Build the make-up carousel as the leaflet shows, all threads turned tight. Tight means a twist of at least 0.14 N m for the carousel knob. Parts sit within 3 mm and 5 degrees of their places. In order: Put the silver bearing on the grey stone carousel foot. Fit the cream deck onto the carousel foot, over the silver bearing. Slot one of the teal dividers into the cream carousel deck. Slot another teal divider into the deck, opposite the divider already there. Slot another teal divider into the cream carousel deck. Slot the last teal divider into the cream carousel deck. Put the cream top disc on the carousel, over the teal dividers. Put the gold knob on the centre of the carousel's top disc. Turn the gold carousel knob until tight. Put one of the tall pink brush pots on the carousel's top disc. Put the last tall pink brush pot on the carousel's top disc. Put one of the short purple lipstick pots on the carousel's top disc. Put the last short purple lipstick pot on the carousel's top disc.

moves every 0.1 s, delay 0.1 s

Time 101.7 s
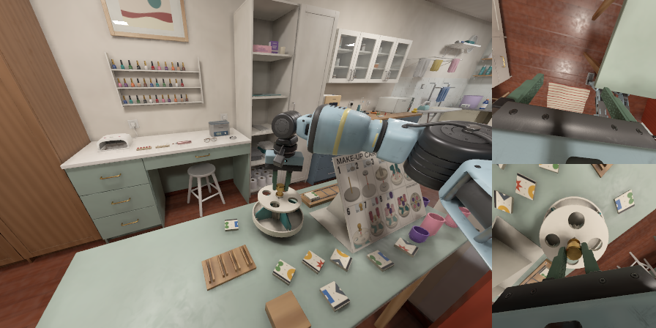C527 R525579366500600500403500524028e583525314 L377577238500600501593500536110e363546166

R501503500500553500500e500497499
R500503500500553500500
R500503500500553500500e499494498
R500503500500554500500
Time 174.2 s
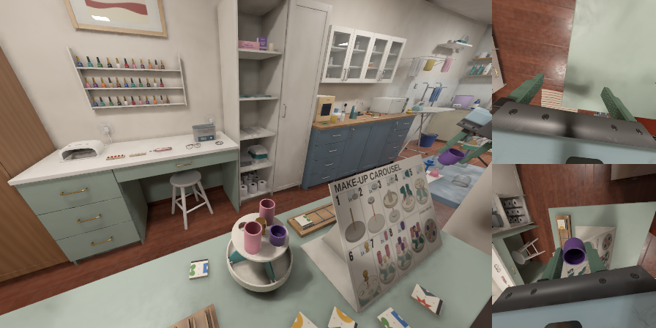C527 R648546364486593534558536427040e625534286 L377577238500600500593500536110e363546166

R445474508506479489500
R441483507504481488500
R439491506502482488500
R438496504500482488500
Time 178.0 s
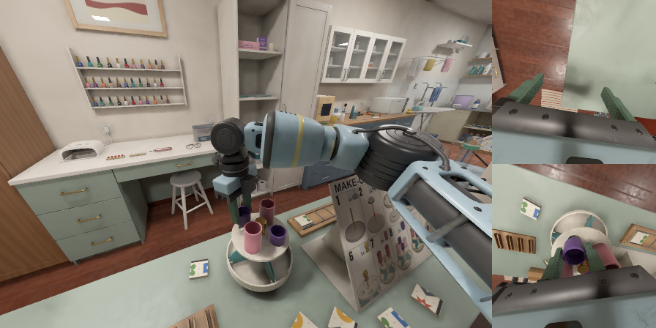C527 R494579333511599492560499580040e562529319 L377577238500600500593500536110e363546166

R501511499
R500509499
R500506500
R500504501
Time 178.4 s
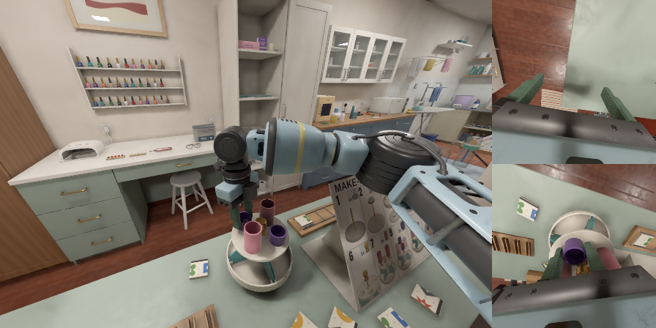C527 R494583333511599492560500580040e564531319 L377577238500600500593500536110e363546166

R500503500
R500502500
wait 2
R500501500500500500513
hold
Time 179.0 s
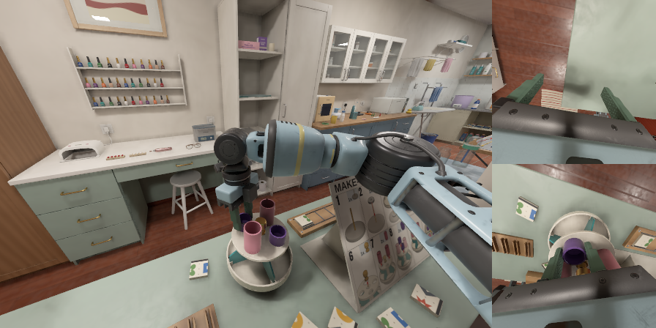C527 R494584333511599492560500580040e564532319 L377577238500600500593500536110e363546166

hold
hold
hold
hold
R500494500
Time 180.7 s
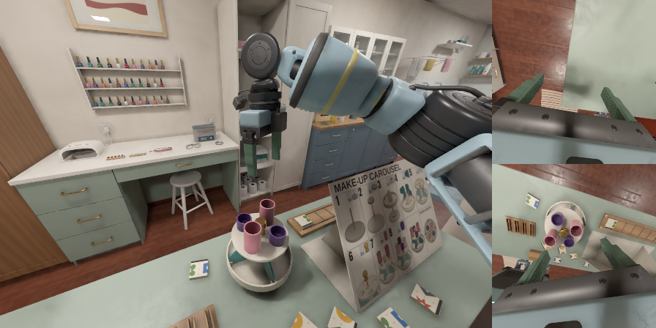C527 R509542338506600495560500580101e571515313 L377577238500600500593500536110e362546166

R512491505
R506496503
R503498502500500500500
R501499500
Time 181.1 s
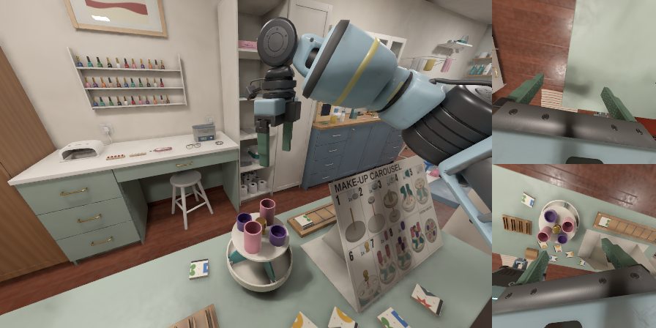C527 R514538340505600497560499580101e575513311 L377577238500600500593500536110e363546166

hold
hold
hold
hold
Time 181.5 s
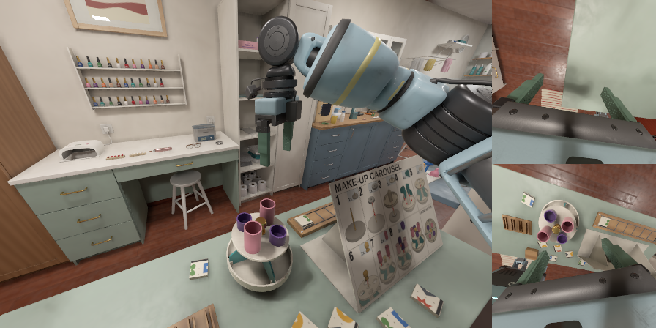C527 R514538340505600497560499580101e576513311 L377577238500600500593500536110e363546166

hold
hold
hold
hold
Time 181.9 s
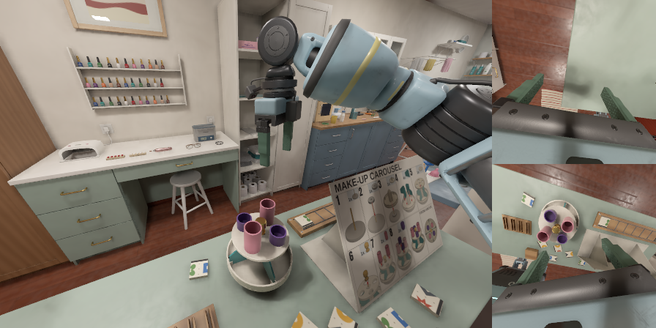C527 R514538340505600497560499580101e576513311 L377577238500600500593500536110e363546166

hold
hold
hold
hold
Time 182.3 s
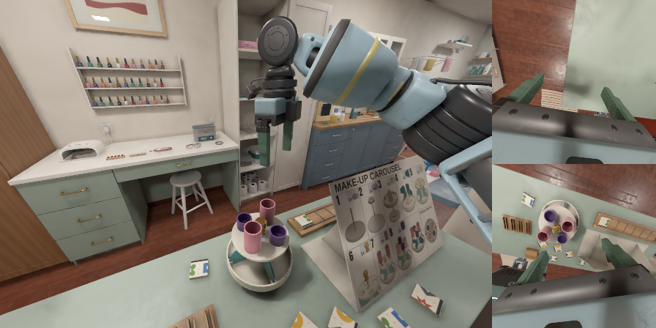C527 R514538340505600497560499580101e576513311 L377577238500600500593500536110e362546166

done
